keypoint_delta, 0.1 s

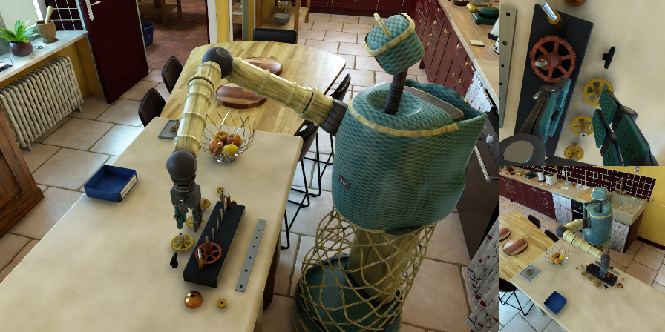R -198 877 842, 0 100 -1, -97 0 25, 42. Base. Camera 1037, 0 61 79, 100 0 0

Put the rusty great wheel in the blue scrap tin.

R534490472501500501501501501 B500500500
